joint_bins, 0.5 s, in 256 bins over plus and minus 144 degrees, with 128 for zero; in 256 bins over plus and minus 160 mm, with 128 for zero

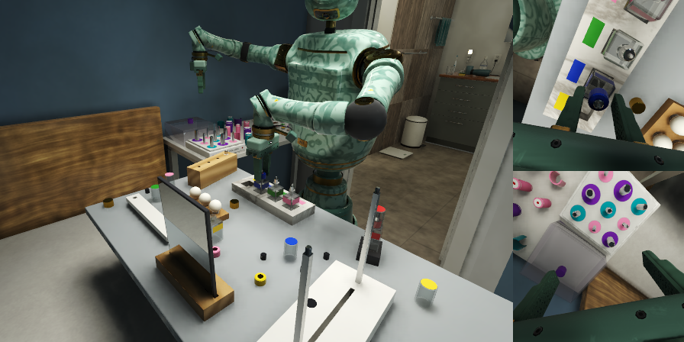R joints 118 88 -97 111 142 -128 95, 377 -465 1056, -1 0 -100, 42 91 0, 110. L joints 80 39 -88 116 107 -107 48, 413 141 888, 1 0 -100, 89 46 1, 36. Torso joints 313. Base. Camera 854 868 1275, -46 -79 -41, -87 49 2

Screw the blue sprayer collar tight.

128 128 128 128 128 128 128 255 132 128 123 128 128 132 181 83 129 128 128 128
